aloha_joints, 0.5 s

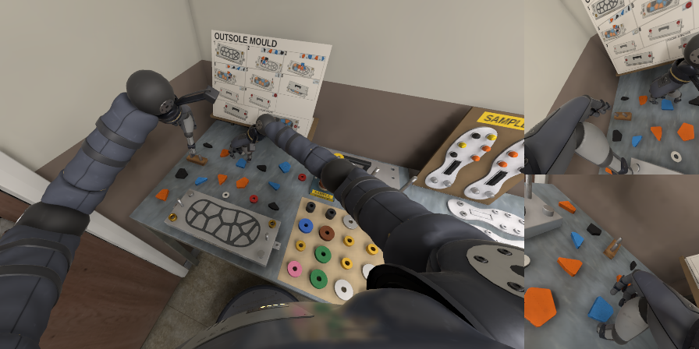R joints 57 13 -51 49 70 -57 -39, 679 -63 41, 1 2 -100, 53 84 2, 35, tips 15 13 124, 16 81 125, 6 43 74, -10 40 66, -21 39 59. L joints 64 21 -49 104 34 -104 53, 580 79 269, 0 0 -100, -100 0 0, 96, tips 15 12 123, 21 -106 124, 4 -106 125, -13 -107 122, -28 -104 102. Torso joints 726. Base. Head -14 52. Camera 123 -19 630, 60 -15 -79, -25 -97 0
[1.109, 0.368, -0.855, 1.811, 0.600, -1.819, 0.919, 1.00, 0.015, 0.012, 0.123, 0.021, -0.106, 0.124, 0.004, -0.106, 0.125, -0.013, -0.107, 0.122, -0.028, -0.104, 0.102, 0.988, 0.221, -0.895, 0.853, 1.217, -0.997, -0.687, 0.36, 0.015, 0.013, 0.124, 0.016, 0.081, 0.125, 0.006, 0.043, 0.074, -0.010, 0.040, 0.066, -0.021, 0.039, 0.059, 0.726, 0.000, 0.000, 0.000, -0.248, 0.908]

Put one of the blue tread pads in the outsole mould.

[1.108, 0.368, -0.854, 1.812, 0.601, -1.819, 0.919, 1.00, 0.015, 0.012, 0.123, 0.021, -0.106, 0.124, 0.004, -0.106, 0.125, -0.013, -0.107, 0.122, -0.028, -0.104, 0.102, 0.972, 0.201, -0.890, 0.801, 1.222, -0.966, -0.732, 0.37, 0.015, 0.012, 0.124, 0.015, 0.082, 0.125, 0.006, 0.043, 0.074, -0.010, 0.040, 0.065, -0.021, 0.039, 0.059, 0.726, 0.000, 0.000, 0.000, -0.247, 0.908]
